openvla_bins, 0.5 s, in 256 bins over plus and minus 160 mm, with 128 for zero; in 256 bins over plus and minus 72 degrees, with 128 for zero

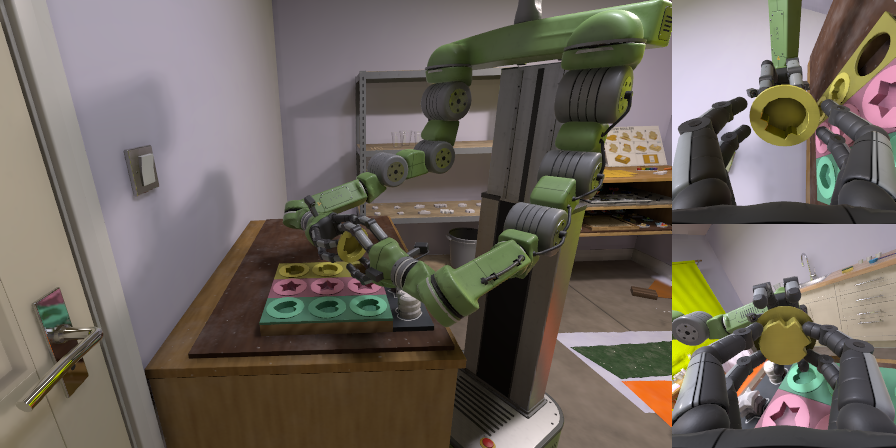R 29 40 749, 54 26 -80, -78 51 -36, 42, tips 19 -30 146, 18 28 146, -18 31 146, -18 -30 146. L 39 46 730, -54 -26 80, 18 89 42, 83, tips 18 49 147, 18 -49 147, -18 -49 147, -18 49 147. Base. Camera 456, -3 -95 -33

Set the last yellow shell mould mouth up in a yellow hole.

128 128 128 128 128 128 55 128 128 128 128 128 128 128 128 128 128 128 128 129 129 128 128 128 128 149 128 123 128 128 131 128 128 131 128 128 125 128 128 128 128
